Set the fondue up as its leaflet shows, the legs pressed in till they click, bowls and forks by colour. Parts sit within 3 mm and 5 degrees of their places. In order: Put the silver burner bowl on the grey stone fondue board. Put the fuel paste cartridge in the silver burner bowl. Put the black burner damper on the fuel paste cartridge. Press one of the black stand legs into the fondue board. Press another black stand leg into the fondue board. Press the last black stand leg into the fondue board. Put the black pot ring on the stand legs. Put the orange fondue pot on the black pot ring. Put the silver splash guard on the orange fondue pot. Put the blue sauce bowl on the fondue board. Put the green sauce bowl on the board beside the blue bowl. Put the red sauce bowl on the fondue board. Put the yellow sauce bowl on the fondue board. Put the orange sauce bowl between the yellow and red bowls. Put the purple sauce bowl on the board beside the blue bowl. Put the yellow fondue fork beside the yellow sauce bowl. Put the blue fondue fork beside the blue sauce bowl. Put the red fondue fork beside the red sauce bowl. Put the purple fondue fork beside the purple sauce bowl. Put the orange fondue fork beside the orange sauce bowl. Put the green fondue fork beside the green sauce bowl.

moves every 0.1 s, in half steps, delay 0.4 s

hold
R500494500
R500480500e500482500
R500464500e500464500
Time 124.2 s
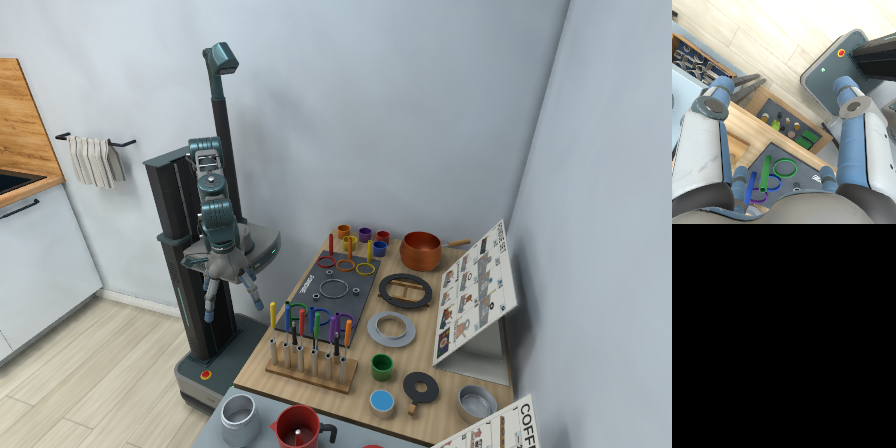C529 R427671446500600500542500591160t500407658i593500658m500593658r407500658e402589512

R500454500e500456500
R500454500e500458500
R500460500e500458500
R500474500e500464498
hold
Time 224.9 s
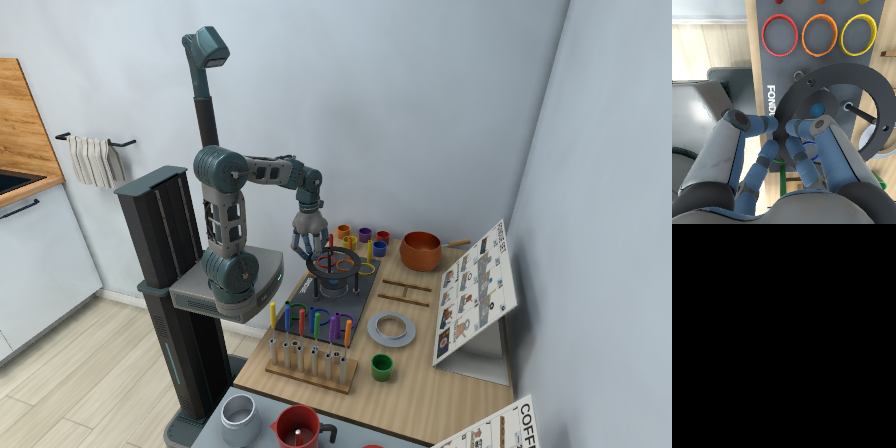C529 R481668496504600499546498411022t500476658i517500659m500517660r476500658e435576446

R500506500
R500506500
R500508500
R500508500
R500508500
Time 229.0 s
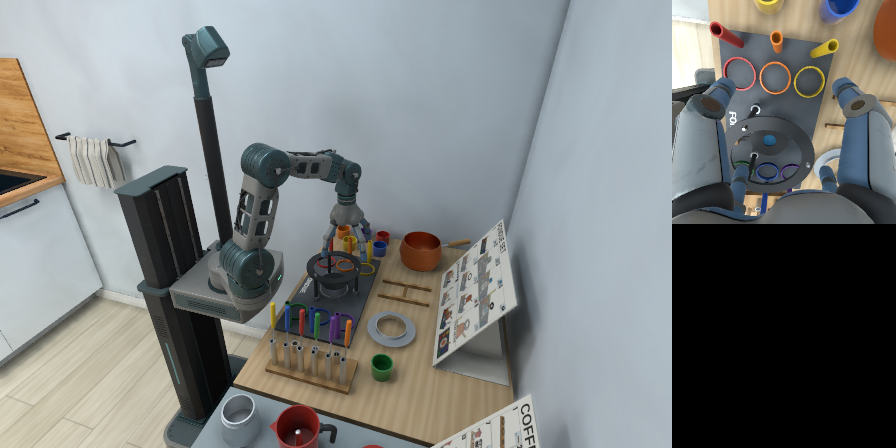C529 R514667509503600500558498419160t500409657i591500657m500592657r408500657e462581465

R573504530500492498500
R573502530500492498500
R571502532500490498500
R571502530500490498500
R573502530500492498500
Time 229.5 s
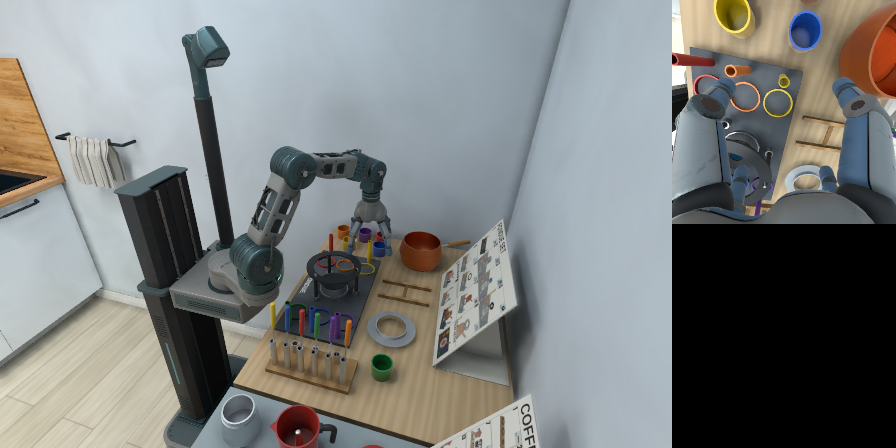C529 R534668517503600501565499424160t500409657i591500657m500592657r408500657e477587476

R573502530500492500500e559542541
R573500532500492500500e558546543
R573500530500492498500
R571500532500492498500
R565504528500494498500
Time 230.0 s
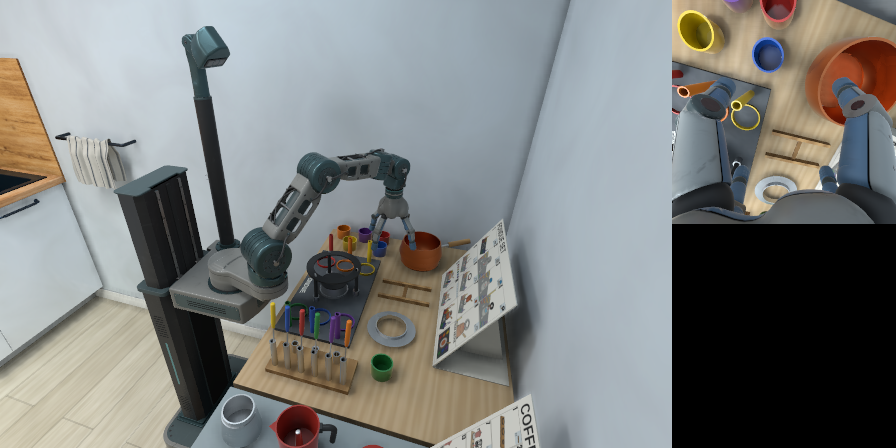C529 R553668526503600501571499430160t500409657i591500657m500592657r408500657e494596487

R560506527500496498500
R550508523
R541512519e524526540
R528516514e514514528
R515516507t500498500i502500500m500502500r498500500e504506517
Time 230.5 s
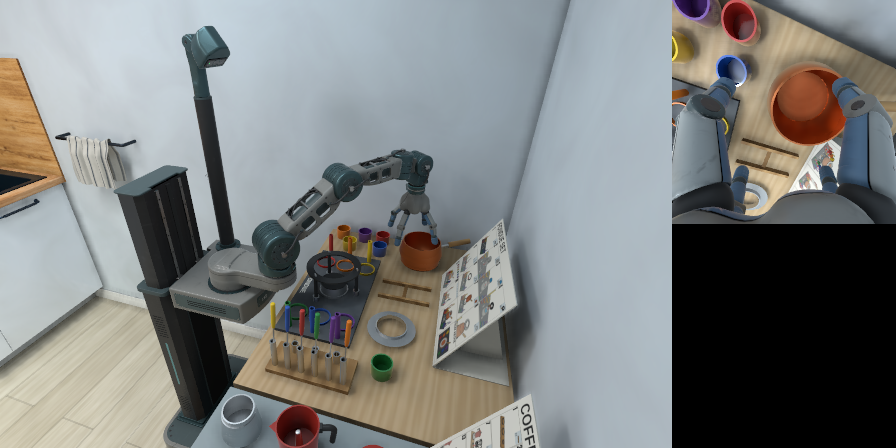C529 R572669534502600501576499435160t500409657i591500657m500592657r408500657e509609500

R505510503e498500508
Re497498503
R500498500
hold
hold
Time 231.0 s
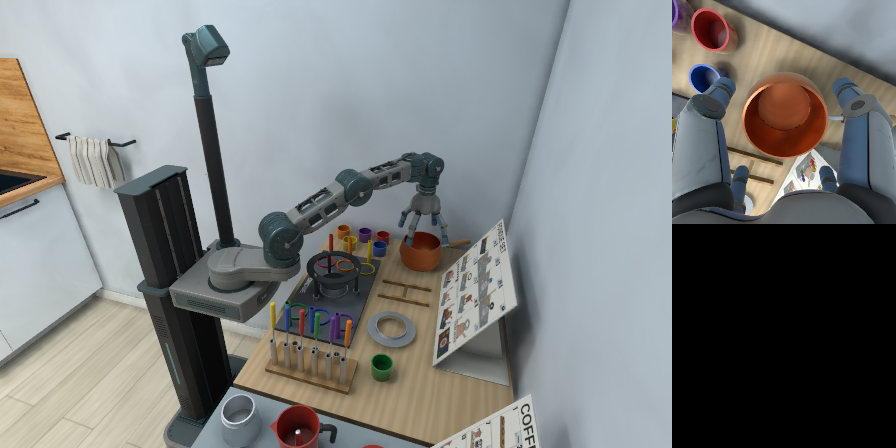C529 R580672537503600501576499435160t500408657i592500657m500593657r407500657e513614506

R500500500
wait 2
R500518498
R502536498
R502548498
R500550500
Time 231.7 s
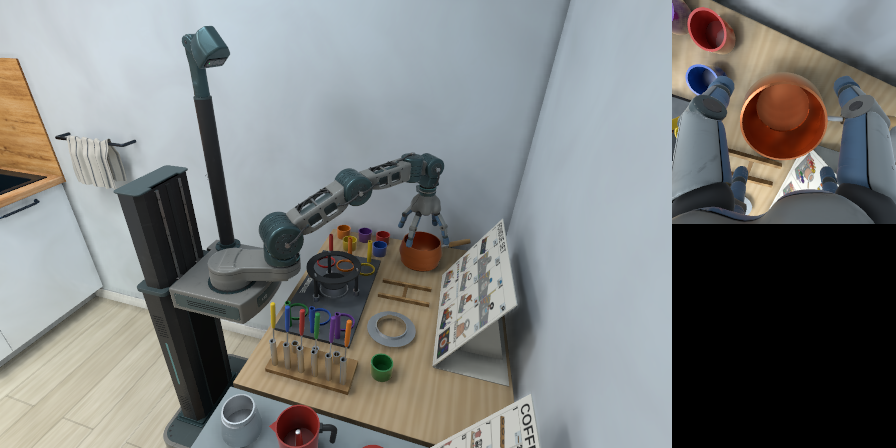C529 R580672537503600501576498435160t500407657i593500657m500594657r406500657e513613507

R500544500
R500534500
R500518500
R500506498
R500500498
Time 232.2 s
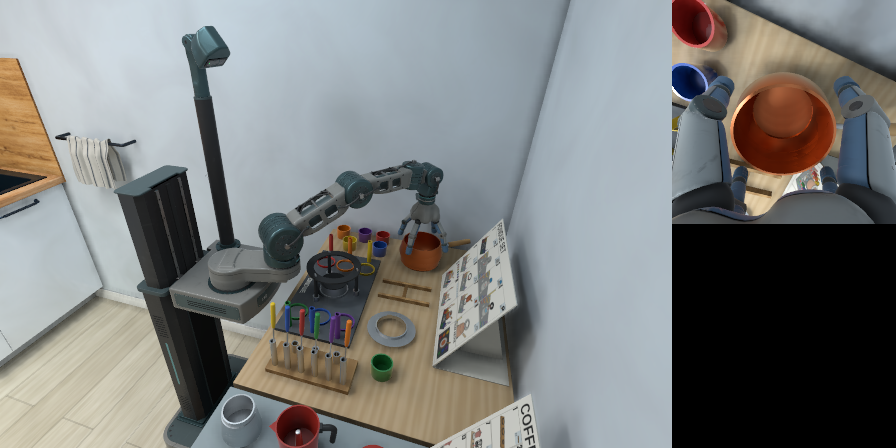C529 R581683537503600501576498435160t500407657i593500657m500594657r406500657e514616506

Rt500506500i494500500m500494500r505500500
hold
Rt500505500i494500500m500495500r505500500
Rt500505500i495500500m500495500r505500500
Rt500506500i495500500m500495500r505500500
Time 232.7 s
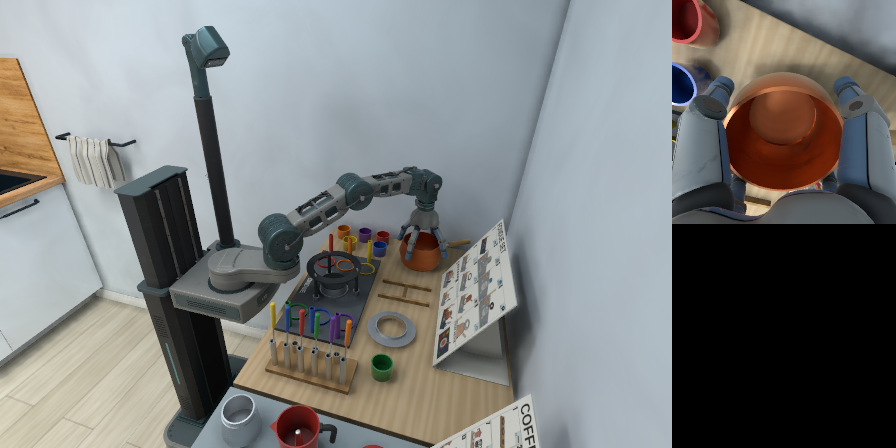C529 R581686537503600501576498435160t500407657i593500657m500594657r406500657e514616505

Rt500505500i495500500m500495500r504500500
Rt500500501i495500500m500495500r504500500
Rt500502500i499500500m500499500r501500500
Rt500509502i489500503m500490503r510500503
Rt500517502i478500504m500479504r521500504
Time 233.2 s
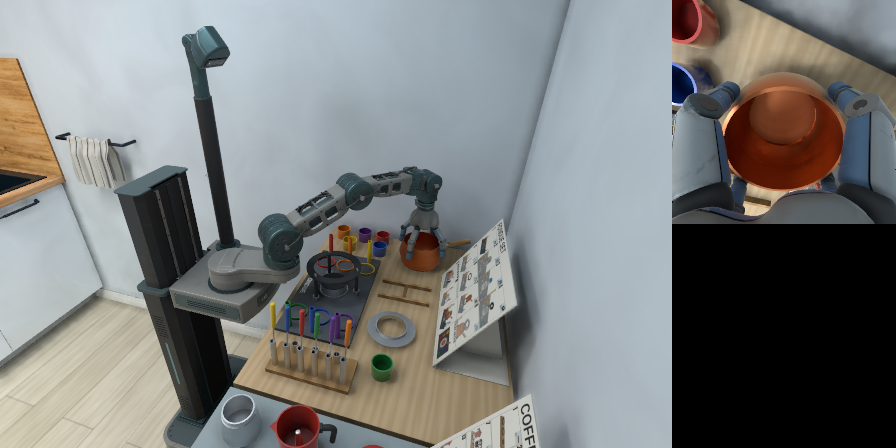C529 R581686537503600501576498435149t500416657i584500657m500584657r415500658e514616505

Rt500521502i470500503m500470503r530500503
Rr529500503
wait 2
R497478497502502500500
R490452492502506500500
R477428485500516498500
R458416477500522500500
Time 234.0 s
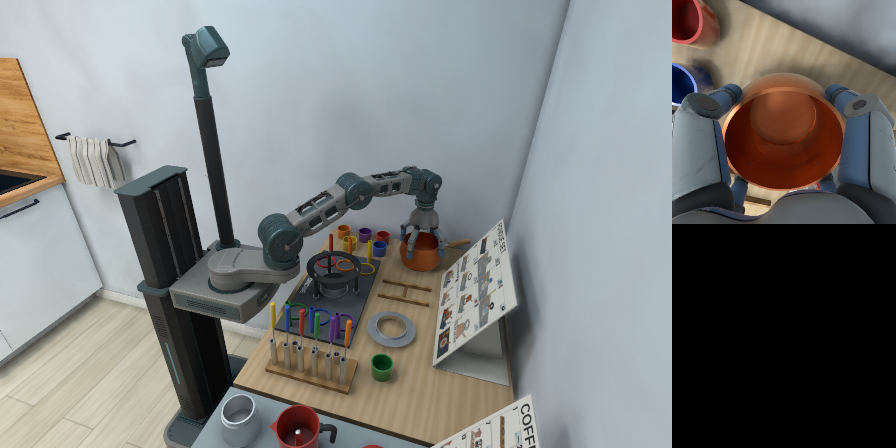C529 R581686537503600501576498435144t500418657i581500658m500582658r418500658e514616505

R444424467500524502500
R433438459500526502500
R422448453500528502500
R414452451500530502500
R409456448500530502500
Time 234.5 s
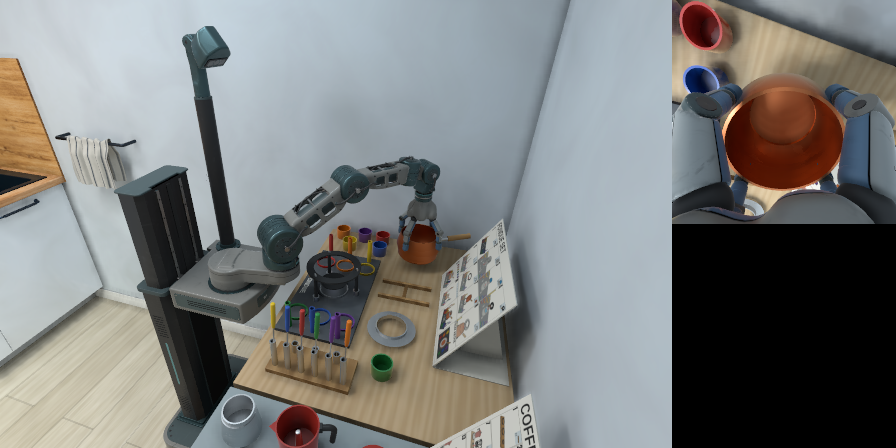C529 R574672533503600501567499426144t500418657i581500658m500581658r418500658e506603499

R409460448499528504500
R409464446499528504500
R409466446500530502500
R406470445500530502500
R406474445500530502500
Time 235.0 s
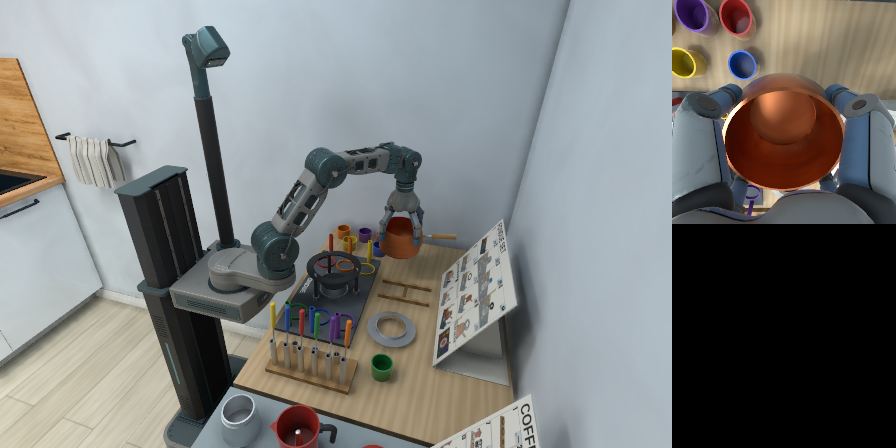C529 R552660520502600500545499410144t500418657i581500658m500581658r418500658e487586483

R406478445500530502500
R406480445500528502500
R406482445500528502500
R409486448498528500500
R418494456498526498500
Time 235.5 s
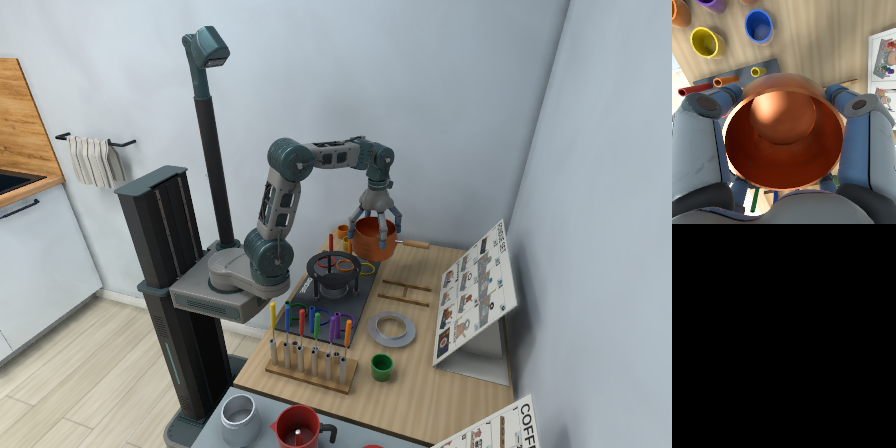C529 R528653506501600500518500402144t500419657i581500658m500581658r418500658e464577466

R430502464498520498500
R451512479496514499500
R473520492498508500500
R490514500
R496504499
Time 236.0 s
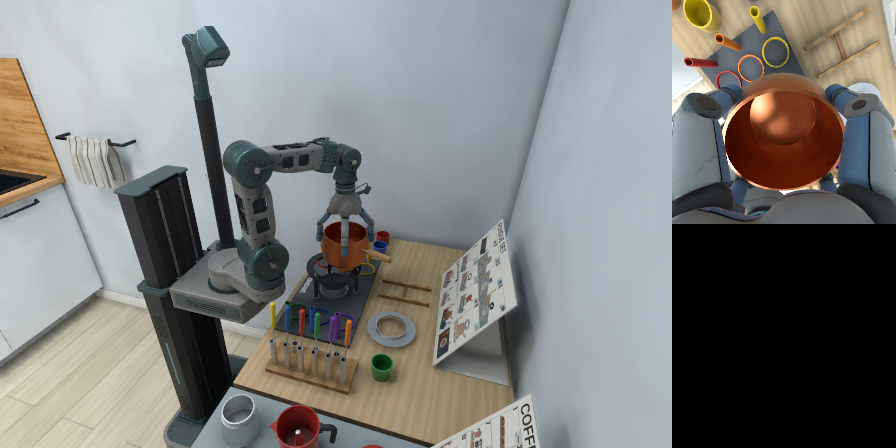C529 R504651492503600500492500400144t500419657i581500658m500581658r418500658e443576450

hold
R500496500498500500500
hold
hold
hold
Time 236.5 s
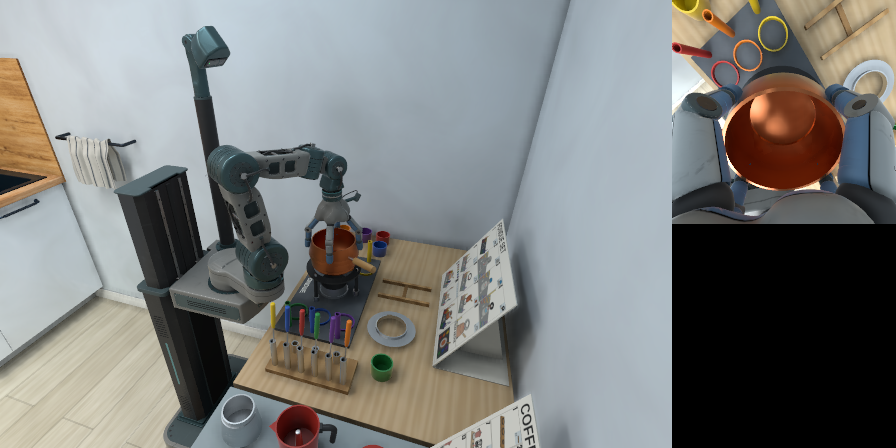C529 R499655490503600499487499401144t500419657i581500658m500581658r418500658e441576448

R500500502
R500504502
R500506500
R500506500
R500506500
R500506500
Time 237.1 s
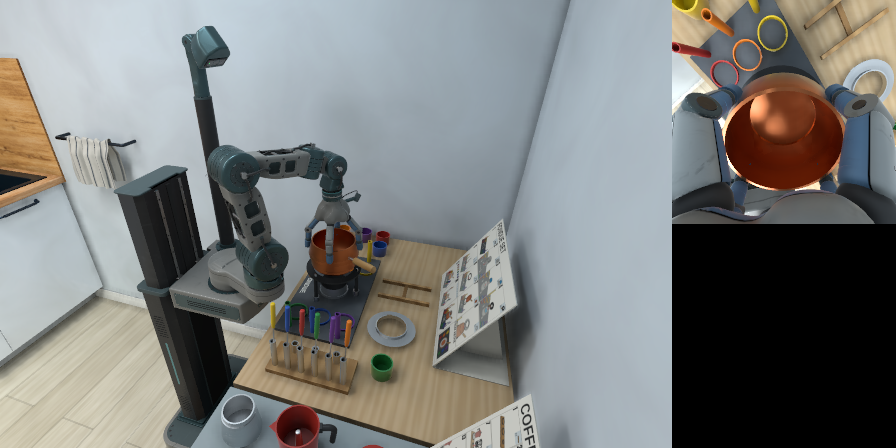C529 R499656490503600498487499401144t500419657i581500658m500581658r418500658e441576448

R500506500
R498506500
R498506500
R498504500
R500500500t500521503i472499502r528499503
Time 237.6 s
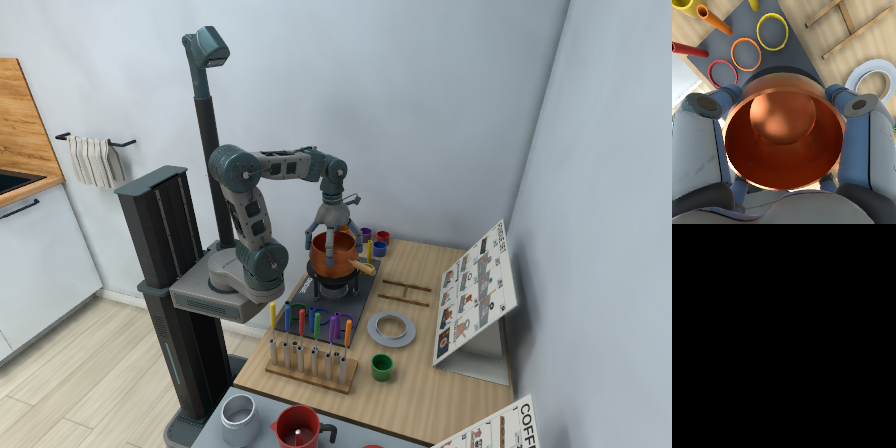C529 R499658490503600498487499401144t500419657i581500658m500581658r418500658e442576449

hold
hold
R500496500
hold
hold
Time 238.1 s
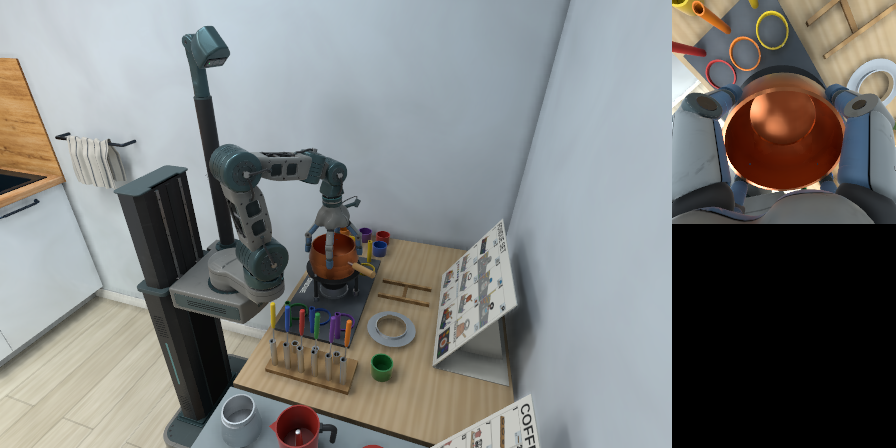C529 R499660491503600498487498401144t500419657i581500658m500582658r418500658e442576449

hold
R500500500t500512502i483499502m500483502r517499502
R500502500t500502501i497500501m500497501r503500501
Rt500498500i502500500m500502500r498500500
Rt500496500i504500500m500504500r496500500
Rt500492500i508500500m500508500r492500500
Rt500492500i508500500m500508500r492500500
Rt500495500i505500500m500504500r497500500
Rt500499500
Rr501500500
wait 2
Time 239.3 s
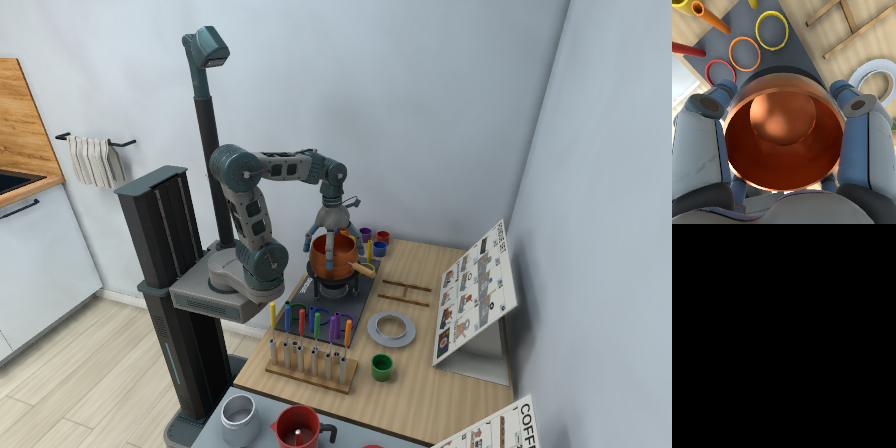C529 R499660491503600498487499401160t500409657i590500658m500591658r408500658e442576449

R500478500
R500454498t500507501i495500500m500495500r505500500
R503444497t500513501i489500500m500489500r511500500
R508446493502500502500t500512500i489500500
R517456479501500504500t500510499i489500499m500490499r510500499
R527470461501500504500t500510499i490500499m500490499r510500499
R535484440501500504500t500511500i489500500m500490500r510500500
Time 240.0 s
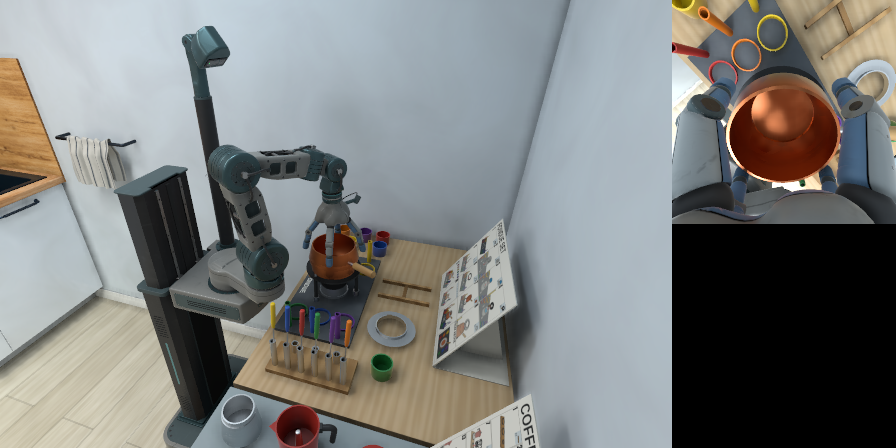C529 R499654490503600498487499401156t500413658i588500658m500588658r412500658e440577448

R540492427t500512500i488500500m500489500r511500500
R542500427t500512500i488500500m500488500r512500500
R541506431500500500500t500505500i489500500m500489500r511500500
R545514436t500504500i495500500m500496500r504500500
R546520438i496500500m500496500r504500500
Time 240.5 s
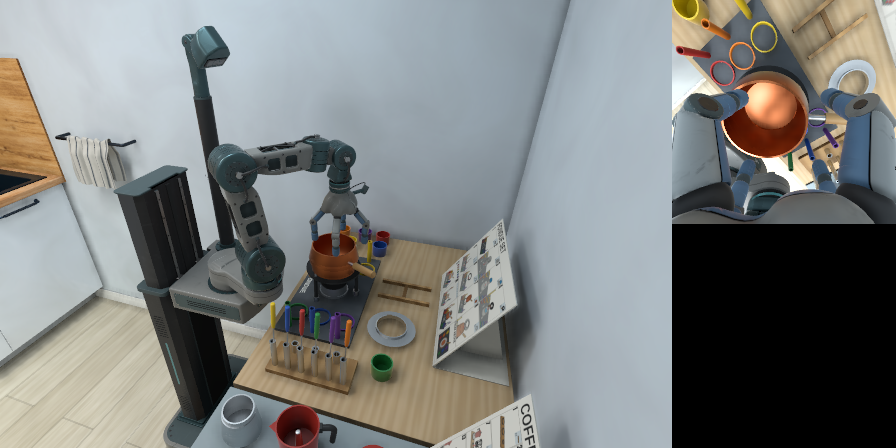C529 R505645480500600500487500401121t500431658i571500657m500572658r428500658e441576449

R547526445t500505500i494500500m500494500r506500500
R548532447t500501500i498500500m500498500r503500500
R552538450
R555544453i502500500
R558554457
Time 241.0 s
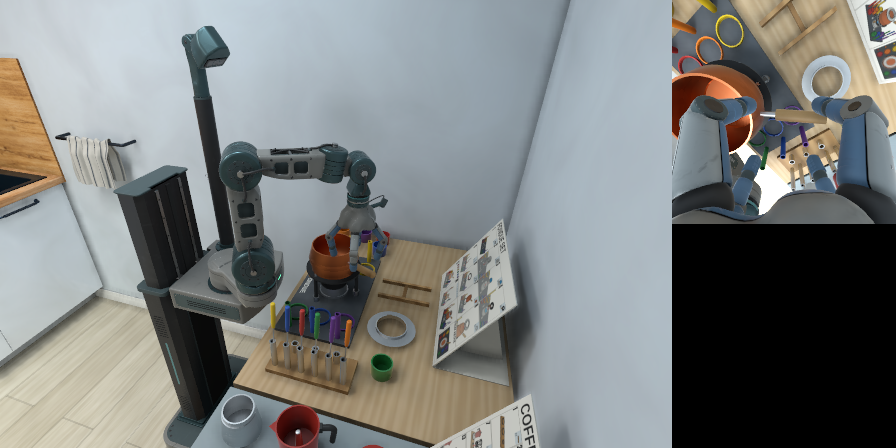C529 R517648462499600500487500401101t500441658i560500658m500561658r439500658e448575450

R560564460498500498500
R561568464
R560568470
R549566480
R534564493
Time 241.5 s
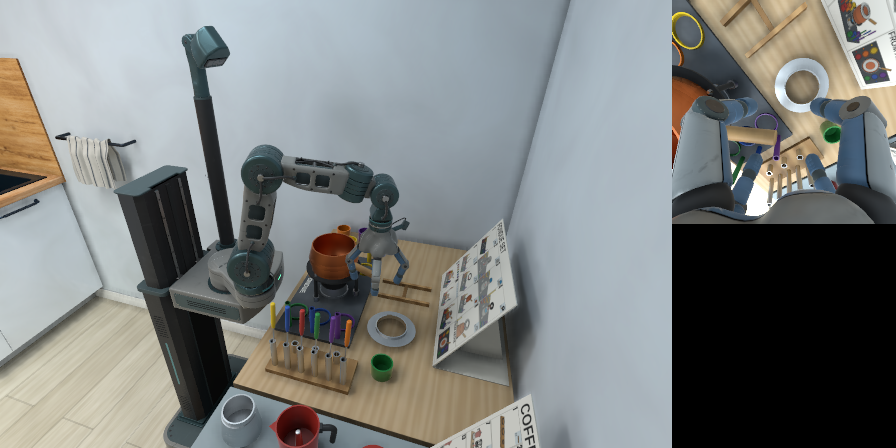C529 R532660449499600500487500401098t500441658i559500658m500559658r442500658e464579449

R515560507
R500554520e514514501
R491546525500498498500
R488536520
R491520512
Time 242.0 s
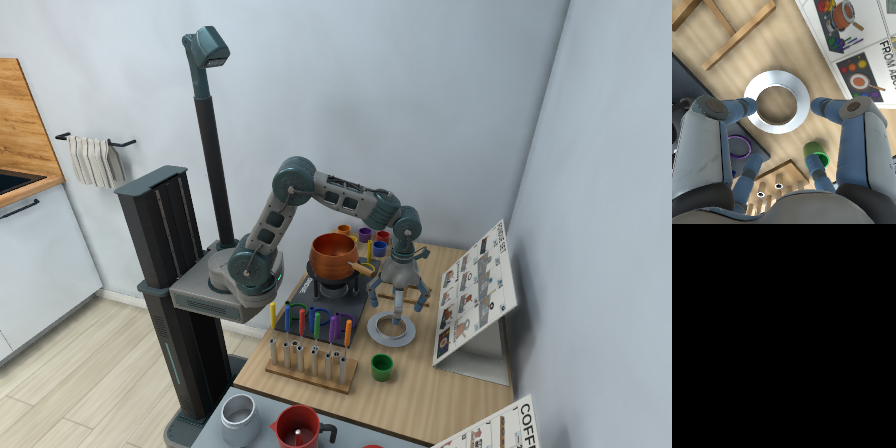C529 R544678443499600500487500401099t500441658i559500658m500559658r442500658e479585448

R497506505
hold
hold
R500520500
R500538500
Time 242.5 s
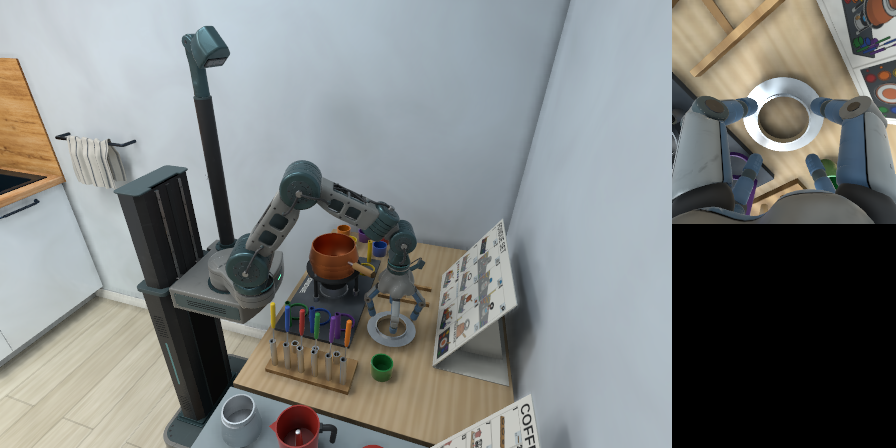C529 R542688448500600500488500401099t500441658i559500658m500559658r442500658e480586448

R500544498
R500536500
R500520500
hold
R500500500
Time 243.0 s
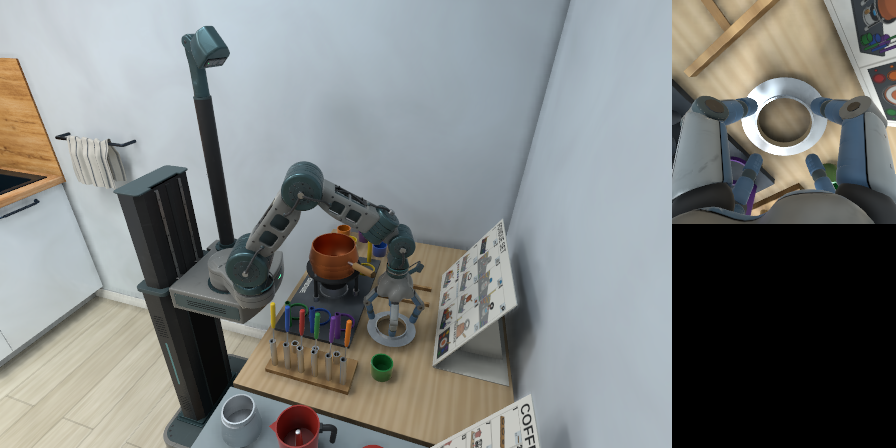C529 R542693448500600500488500401099t500441658i559500658m500559658r442500658e483588448

Rt500505500i495500500m500495500r505500500
hold
Rt500505500i495500500
Rt500505500i495500500m500495500r505500500
Rt500505500i495500500m500495500r505500500
